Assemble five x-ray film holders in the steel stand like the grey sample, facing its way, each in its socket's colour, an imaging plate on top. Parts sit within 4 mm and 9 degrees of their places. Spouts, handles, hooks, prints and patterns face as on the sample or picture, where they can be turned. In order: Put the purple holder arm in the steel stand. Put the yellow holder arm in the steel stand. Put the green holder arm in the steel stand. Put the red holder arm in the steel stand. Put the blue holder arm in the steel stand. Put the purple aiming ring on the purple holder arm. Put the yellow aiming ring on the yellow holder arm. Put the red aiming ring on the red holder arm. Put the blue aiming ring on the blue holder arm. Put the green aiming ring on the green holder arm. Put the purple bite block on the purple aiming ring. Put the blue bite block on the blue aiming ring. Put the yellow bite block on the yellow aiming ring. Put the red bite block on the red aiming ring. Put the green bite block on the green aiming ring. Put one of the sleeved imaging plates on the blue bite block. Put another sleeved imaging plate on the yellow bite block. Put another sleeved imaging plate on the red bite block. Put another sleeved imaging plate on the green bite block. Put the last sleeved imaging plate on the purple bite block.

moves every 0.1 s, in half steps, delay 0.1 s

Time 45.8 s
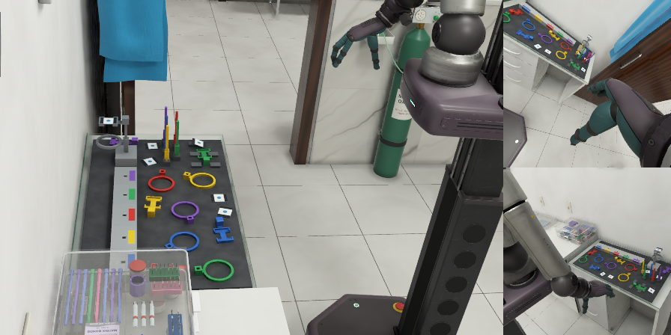C533 R592679664500600500400500498096t515488623i521606624m504606625r487607622l472604602e632548634

hold
B504499500
B514497500
B527495500
B541493500
B551491500
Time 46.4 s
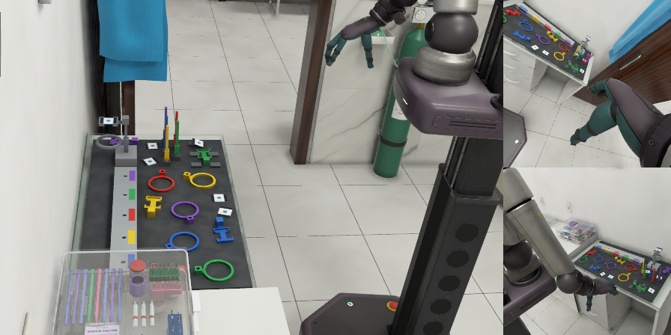C533 R585679665500600500400500498096t515488623i521606624m504606625r487607622l472604602e627548635

B558489500
B561488500
B561488500
B557490500
B550491500
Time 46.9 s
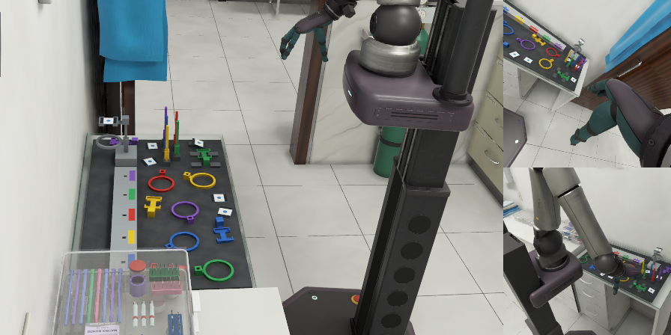C533 R552680671500600500400500498096t515488623i521606624m504606625r487607622l472604602e596548640

B541493500
R506498499 B529494500
B516497499
hold
hold
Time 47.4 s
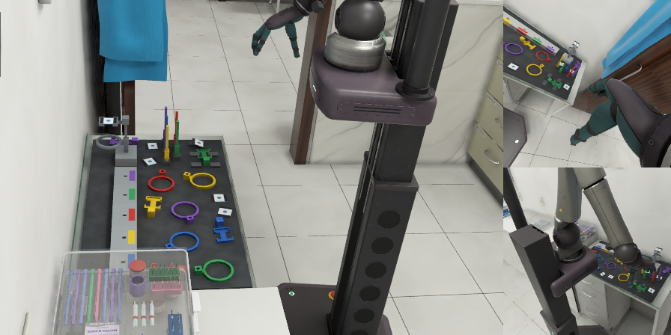C533 R536680674500600500400500498096t515488623i521606624m504606625r487607622l472604602e576548643

hold
hold
hold
hold
hold
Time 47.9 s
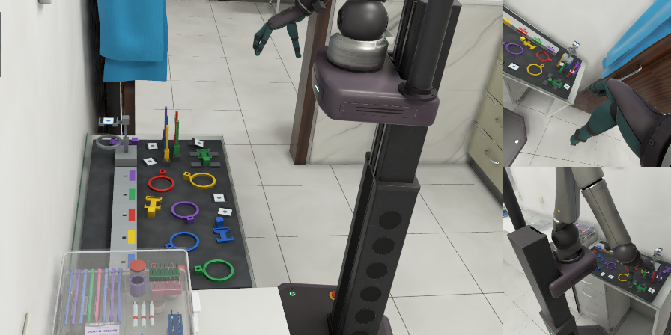C533 R536679673500600500400500498096t515488623i521606624m504606625r487607622l472604602e577548643

hold
hold
R500510500e500510500
R500526500e500528500
R500546500e501544504
R500556498e499554506
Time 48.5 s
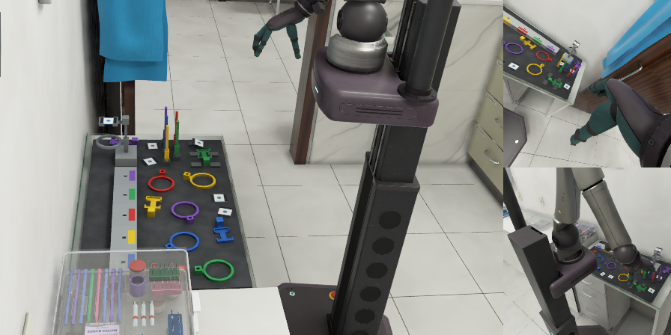C533 R536681674500600500400500498096t515488623i521606624m504606625r487607622l472604602e576550644

R502558498e499556506
R502550498e499552496
R500532500e500538490
R500514500
hold
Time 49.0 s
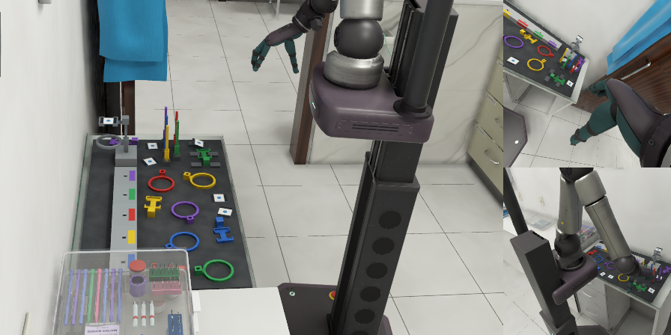C533 R536692673500600500400500498096t515488623i521606624m504606625r487607622l472604602e576561644

hold
hold
Rm500498500
Ri498500500m500481499r500489501l500498501
Ri496500500m500456485r500458494l502476507
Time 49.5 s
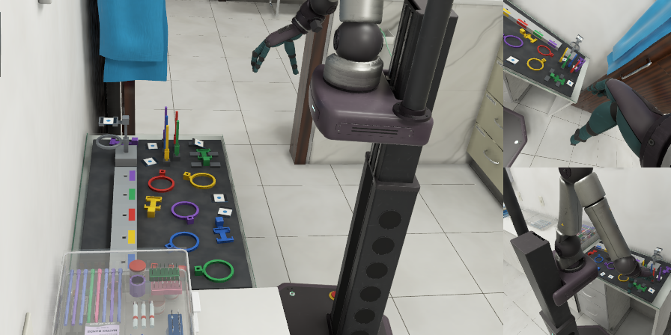C533 R536693674500600500400500498096t515488623i521606624m504606625r487607622l472604602e576561643

Ri495500500m502446462r502437467l506446496
Rm502460457r503451448l507440468
Ri498500500m502484470l505463455
Rl501490466
Rm500499494l500500486
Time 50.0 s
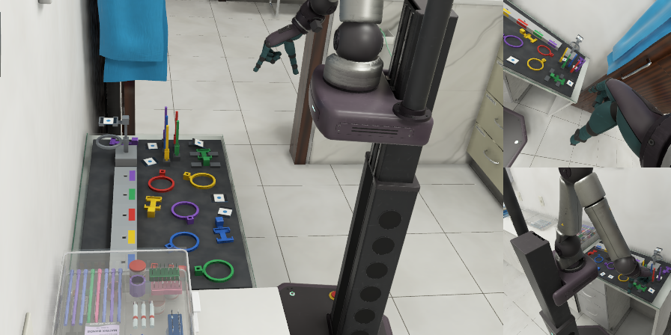C533 R536693673500600500400500498071t515488623i516604624m506544581r490540574l479538576e576561643

Rt500501500i500499500m500500496r500500495l500501494
R491494498t500512501i500489501m500500497
R479486496t500515501i500487501
R447488491500498500500t500514501i500485501
R411500487500498502500t500513500i500486500
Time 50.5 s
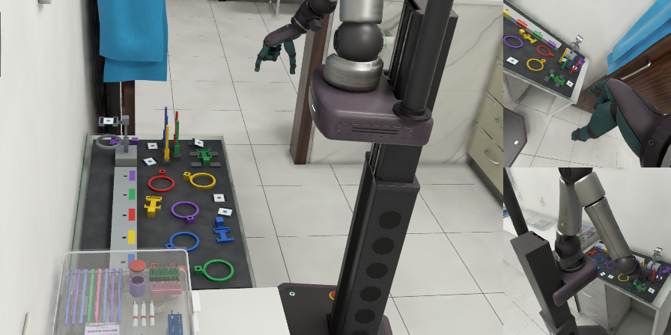C533 R535692673500600500400500498056t515498624i515595625m506544575r490540566l479539560e576561642

R382512483500496502500t500503500i500497500
R369520481t500513500i500489500m500500498r500501498l500500499e458522544
R364522478500496502500t500505500i500495500m500500499r500501500e455528549
R366522478
R366520478501498504500t500504499i500494499
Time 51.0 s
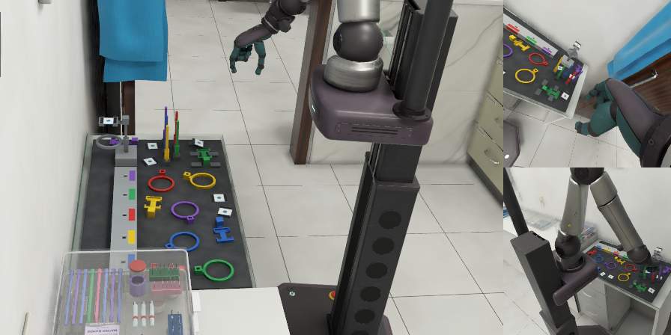C533 R512694670500600500400500496033t515514625i515579625m506544573r490540565l478539559e568564648

R366520478501498504500t501517497i501482497m500500498r500500498l501501498
R366520478501496504500t500504500i500496500m500500501r500499500l501500500
R367520480499496504500t499495501i499508501l500500501e428546534
R365520480t499490501r500500501e422546527
R365520480501496504500e416548516
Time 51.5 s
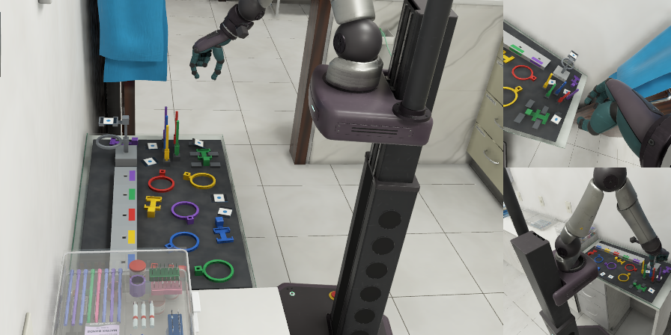C533 R483699666498600500400498493023t515520624i515573625m506544574r490540566l479539559e554572656

R377520482i500502500e415546504
R394524484e424544500
R426530488500498502500
R459538492
R485534497
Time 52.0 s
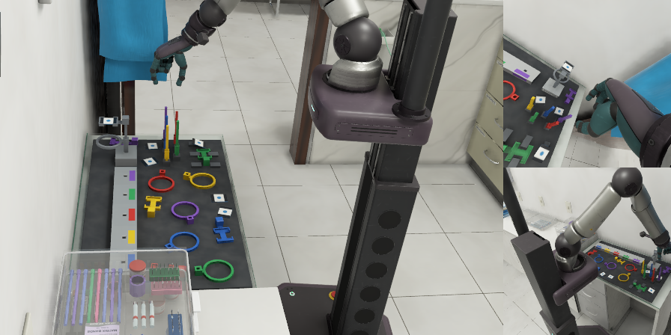C533 R458704662497600500400497491032t515514624i515579625m506544574r490540566l478539559e537582658

R498522500
hold
hold
hold
R502498500
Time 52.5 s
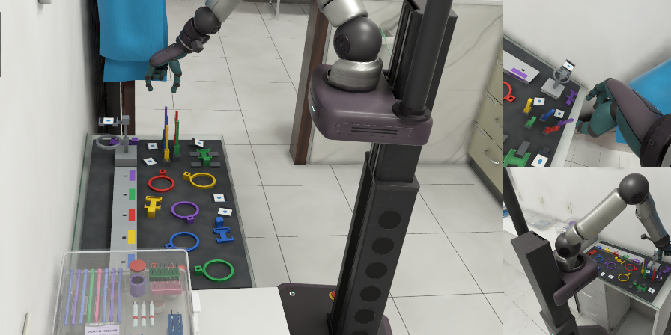C533 R456709662497600500400496491032t515514624i515579625m506544574r490540566l478539559e536587663

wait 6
R503498497
hold
hold
hold
R507520503t500508500i500493500e511524532
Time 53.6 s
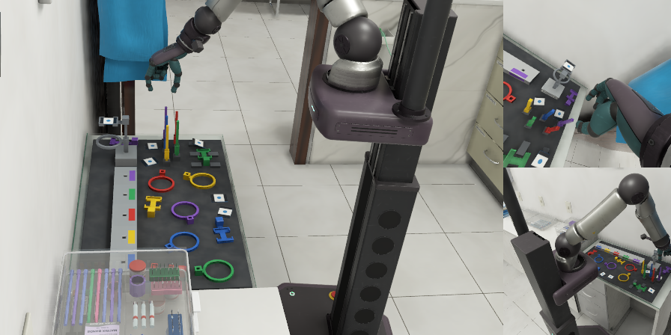C533 R456709662496600500401496491032t515514624i515579625m506544574r490540566l478539559e536587663

R513544505t500513500i500488500e505542544
R518562508i500488500e484542528
R518566508500500502500t500502500i500496500e461532498
R511556506t502513497i502485496m500500498r500500498l501500498e456524485
R507544505t500502500i500497500m500499500r499500500l501500500e462522486
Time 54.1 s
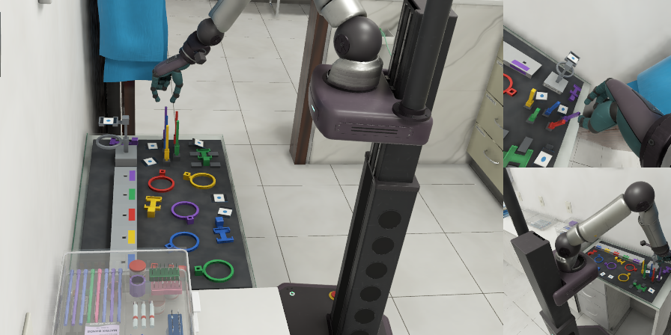C533 R458719663496600499401496491015t515525624i515568625m506544574r490540566l478539559e535593667

R505534503t500501501m500500501r500500501e469518490
R504530501t500506499i500494499m500500499r500500499l500500501e474518493
R502520500t500499500i499500500m500501500r500500501e483514496
Ri500503501
Ri499506501m500500501r500500501
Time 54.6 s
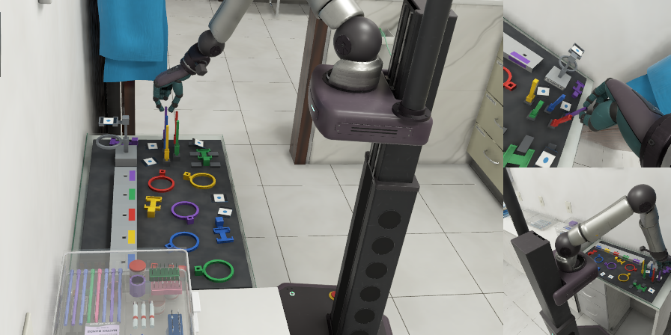C533 R459726664496600500401496491005t515532623i516560625m506544573r490540566l479539559e528597665

Rt500498501
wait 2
Rt500506500i500496500
hold
Rt500506500i501496500
Rt500505500i501496500
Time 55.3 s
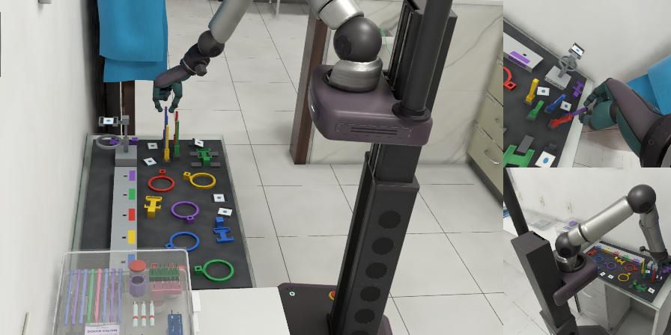C533 R459726663496600500401496491005t515533624i515562625m506544574r490540566l479539559e528597665

Rt500504500i501496500
Rt500505500i500496500
Rt500505500i500496500
Rt500502499i500498499
Rt501505498i501494498m500500498r500500498l500500499
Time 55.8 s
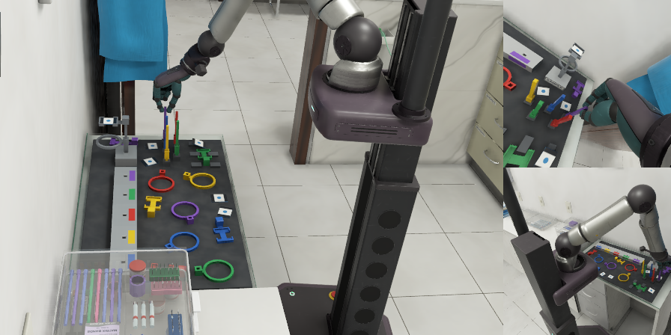C533 R459726664496600500401496491000t515538625i516558626m506544574r490540566l479539559e528597665

Rt501506497i501493497m500500497r500500497l500500497
Rt500507498i501493498m500500497r500500497l501500497
Rm500500497r500500497
Rm500500497r500500497l501501498
Rt501507498m500500497r500500497l500500498
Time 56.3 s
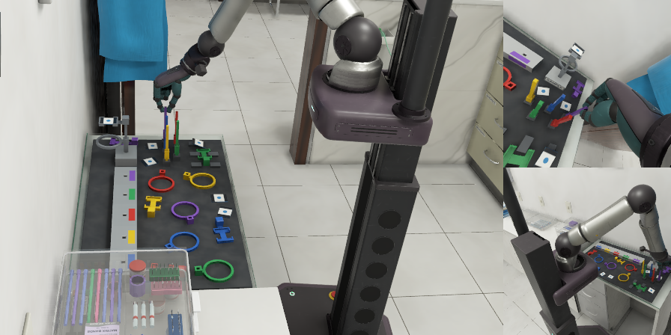C533 R459726664496600500401496491000t515538624i516556625m506544571r490540563l479539557e528597665

hold
Rm500500497r500501497l500500498
R502494498
R502476498
R501456494m500500498r499501499l500501499
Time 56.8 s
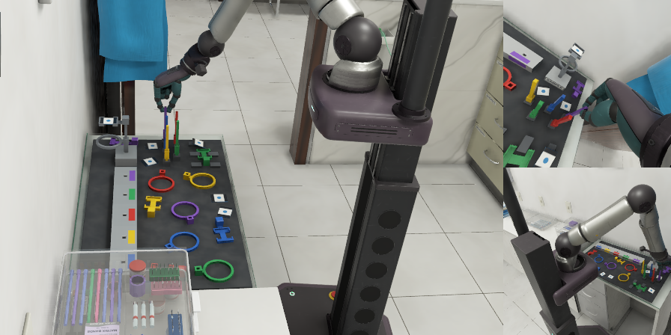C533 R459726663496600500401496491000t515538624i516556625m506544566r490541558l479540553e528597665

R494450475
R484454446
R471468414
R460476392
R455482379
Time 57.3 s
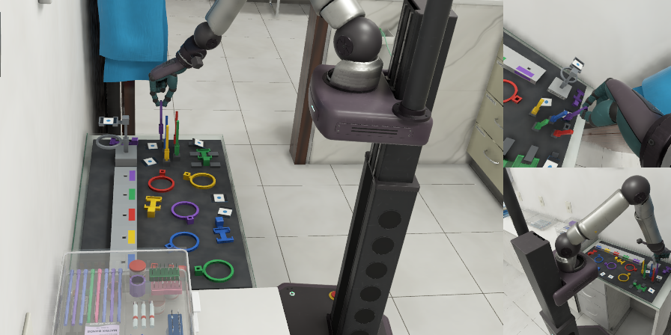C533 R455717654496600500401496491000t515538624i516556625m506544565r490541558l478541553e528590659

R455484377
R457484376
R457484376
R455482377
R455484379
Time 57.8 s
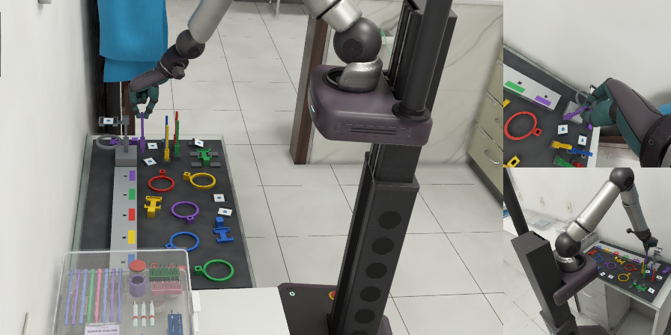C533 R445714628496600500401496491000t515538624i516556625m506544565r490541558l478541553e516586634

R462492394500498502500
R471502414
R483520449
R493532475
R499530494
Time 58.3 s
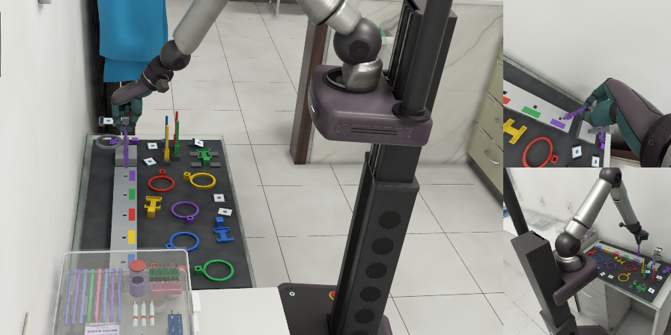C533 R438715609495600500401495490000t515538624i516556625m506544565r490541558l478541553e511587615

hold
hold
hold
hold
hold
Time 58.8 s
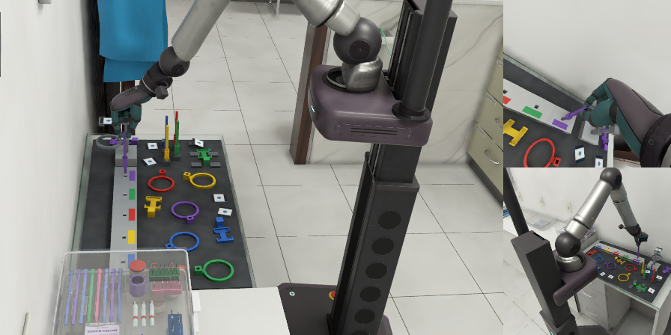C533 R438718608495600500401495490000t515538624i516556625m506544565r490541558l478541553e509590613

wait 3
R502498502
hold
hold
R502502502500504500500
R504506501498508502500
R504510501
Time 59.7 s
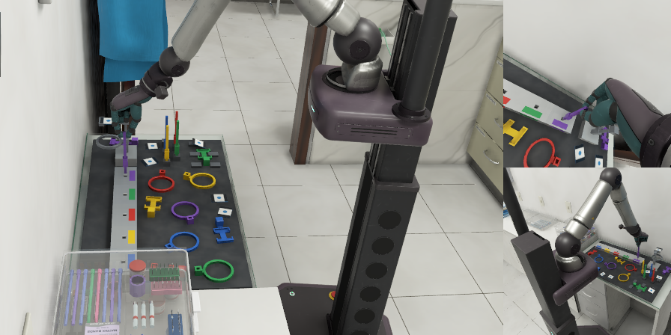C533 R438718609495600500401495491000t515538624i516556625m506544565r490541558l478541553e509590612

R504512501
R502512502
R500514502
R500516502
R502520502
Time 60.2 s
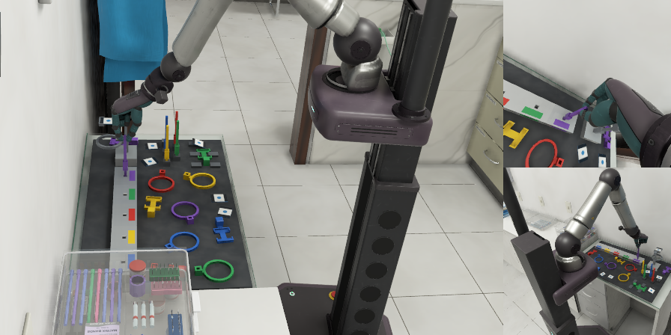C533 R438721609494600499400494493000t515538624i516556625m506544565r490541558l478541553e507592610

R502522502
R502520502
R502514500
hold
hold
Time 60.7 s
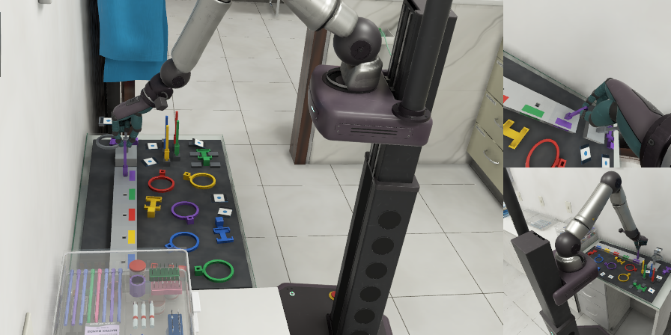C533 R438725609494600499400494493000t515539624i516556625m506544565r490541558l478541553e505595609

hold
R502500502
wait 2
Rt500504499i500497499
R502498502t500501500i500499500
Rt500498500i500502500
Rt500496500i499504500
Rt500488500i499511500m500500502r500500502l500500502
Rt500486500i499512500m500501504r500499504l500499504
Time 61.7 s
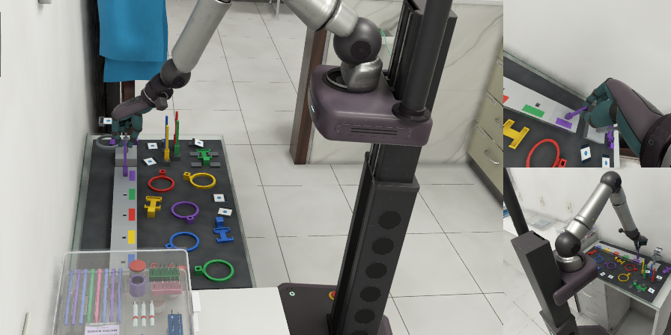C533 R438725609494600500400494493002t515535625i516559625m506544565r490541558l478541553e505595609

Rt500490500m500500504r500500504
Rt500496500i500503500m500500504r500500504l500500503
hold
Rm500500502r500500502l501500502
Rm500500502r500500502
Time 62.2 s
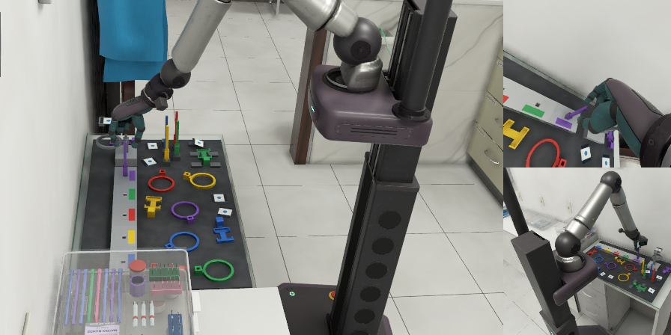C533 R438725609494600500400494493019t515524625i515570626m507544570r490541564l478540557e505595609

Rm500500502
Rm500500502l500499501
Rm500500502r500499501
hold
hold
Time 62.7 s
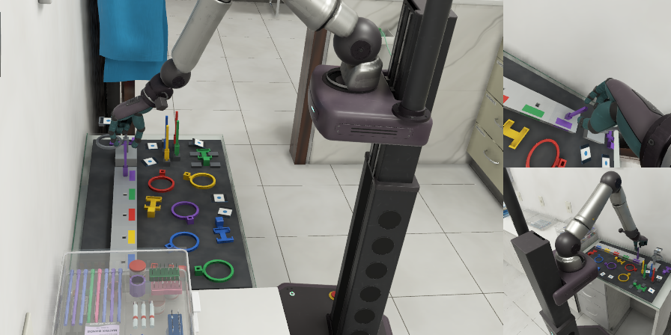C533 R438725609494600500400494493018t515524625i515570626m507544573r490540566l478539559e505595609

hold
hold
R502478502
R508458507498500498500
R524450527491500498500
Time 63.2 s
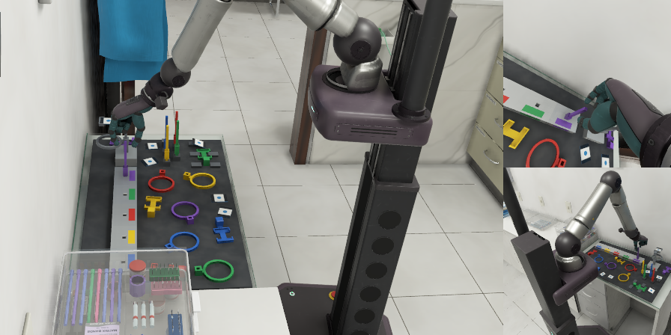C533 R438724609494600499400494493018t515524625i515570626m507544574r490540566l478539559e505595609

R546458553485500497500
R565468580477498497500e551472657
R578474594473498498500e562482673
R585478600469496497500e578492679
R587482600469496497500e590502669
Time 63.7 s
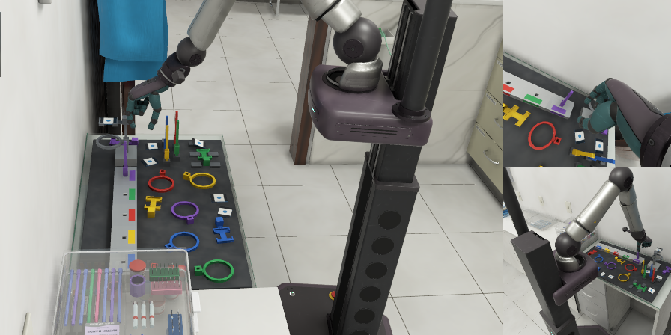C533 R449716621496599486400495493018t515524625i515570626m507544574r490540566l478539559e514587632

R576490588471498496500
R564502570477498497500
R540520542485498497500
R520534518
R507530505
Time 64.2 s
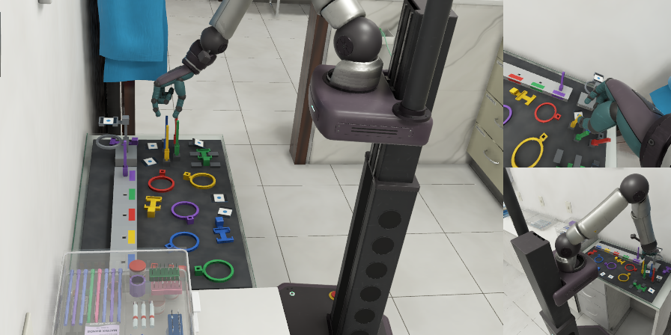C533 R463716636499595470400496492018t515524625i515570626m507544574r490540566l478539559e529589658

hold
hold
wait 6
R502498498
hold
hold
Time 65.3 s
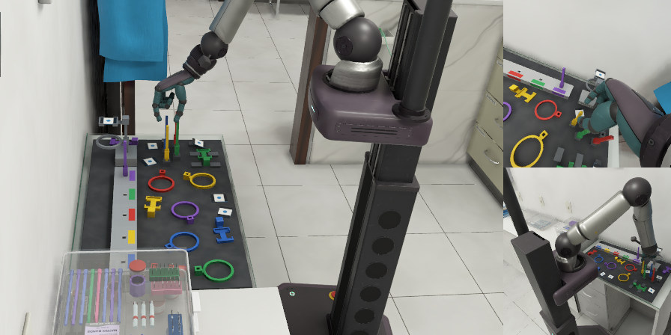C533 R463719636499595469400496492018t515524625i515570626m507544574r490540566l478539559e528592660

hold
R502510498t500506500i500494500
R502522498500498502500
R502534498t500506500i500494500
R502536498t500505500i500494500
R502530500t500505500i500494500
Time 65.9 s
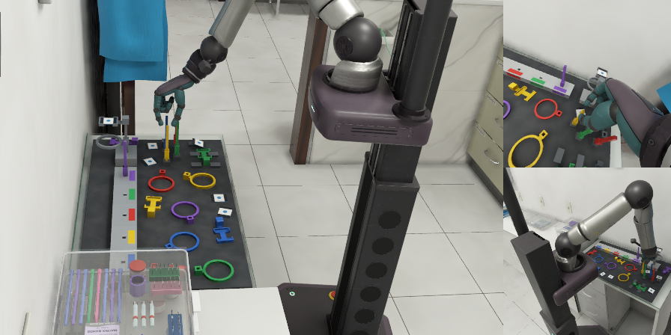C533 R463723636499595469400496491009t515530625i515563626m507544574r490540566l478539559e526595661

R502520500t500505500i501494500
R502512500500500500500t500505500i501494500
Rt500506500i501494500
Rt500506499i501494499
Rt500503499
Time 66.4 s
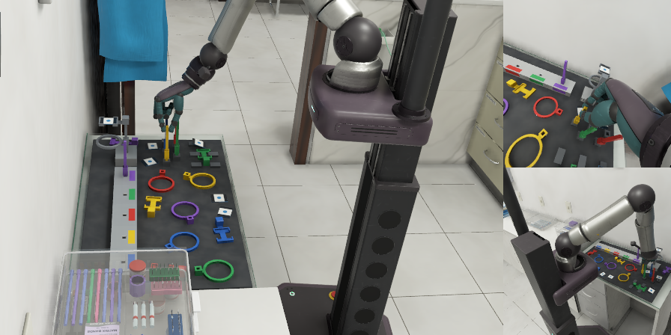C533 R463727636499595469400496491000t515537625i516556627m507544574r490540566l478539559e524598662

Rt501507497i501492497m500499498r500500498l501501498
Rt501508497i501492497m500500497r500500497
Rt501510497i501491497m500500497r500500497l501501497
Rm500500497r500500497
R502486500m500500497r500500497l500500498
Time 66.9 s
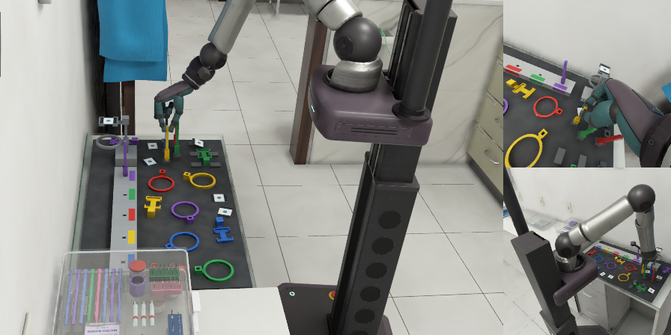C533 R463727636499595469400496491000t515537624i516555626m507544571r490540563l479540557e524598662

R502464500t501508498m500500497r500500497l500500498
R500452484
R497452458m500500497r500501498l500501498
R490464424
R483476395
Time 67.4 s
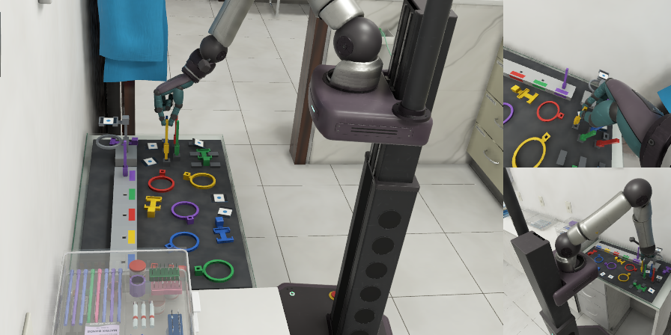C533 R462720632499595469400496491000t515537625i516554626m507544566r490541559l478541554e526593660

R481486377m500501499r500501498l500500499
R482488369
R481490367
R481490367
R479490367
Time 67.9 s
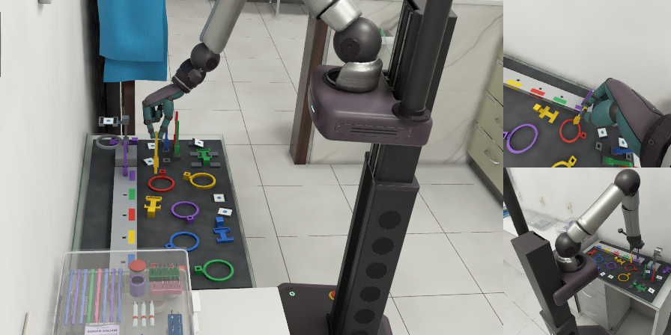C533 R458717606499595469400496491000t515537625i516554626m507545565r490542557l478541552e518588642

R480490369
R480488369
R480490369
R480488369
R479488367
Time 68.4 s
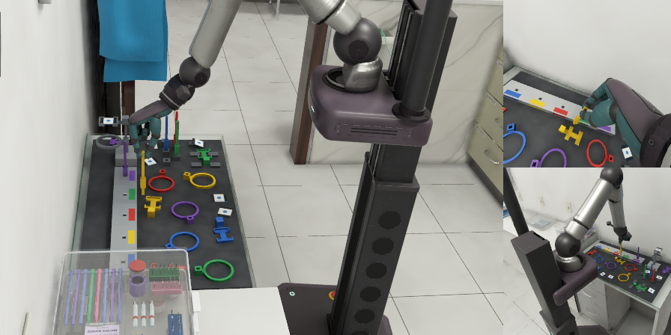C533 R453715578499595469400496491000t515537625i516554626m507545565r490542557l478541552e512587617

R480488369
R482490369
R482494379
R486500397
R490514426
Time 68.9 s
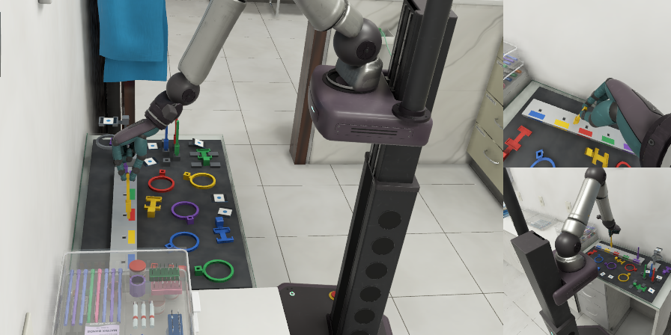C533 R448713551499595469400496491000t515537625i516554626m507545565r490542557l478541552e513588592

R495528460
R499532486
R500522498
hold
hold
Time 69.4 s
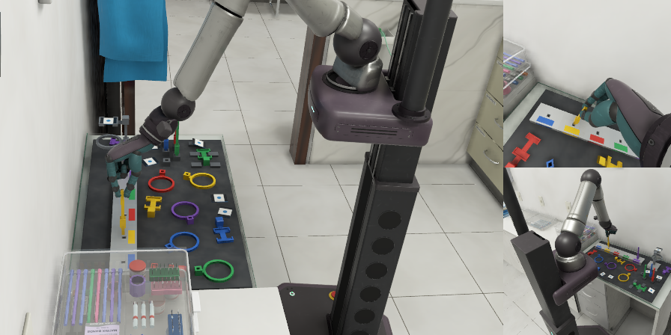C533 R447719543499595469400496491000t515537625i516554626m507545565r490542557l478541552e512593583

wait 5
R503498503
R503498505
hold
hold
hold
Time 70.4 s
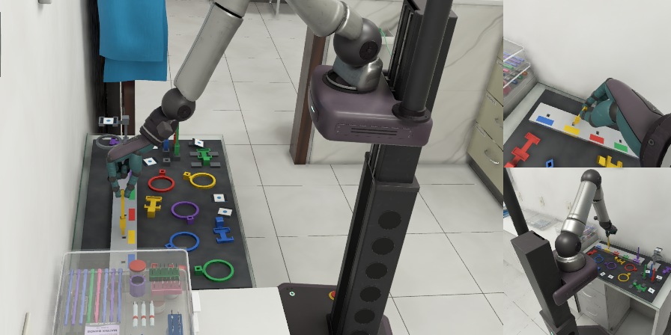C533 R447719543499595469400496491000t515537625i516554626m507545565r490542557l478541552e512593583

R505500503498506502500
R509504504497512503500
R509508504497512503500
R507510505
R503512503
R501514504
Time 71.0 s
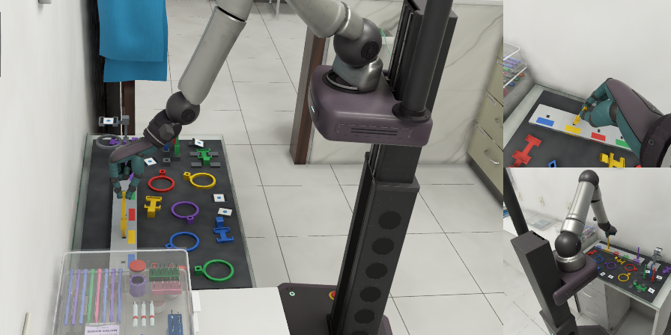C533 R448720544496595468400494497000t515537625i516554626m507545565r490542557l478541552e513594579

R500518502
R502520502
R502520502
R502518502
R502512502
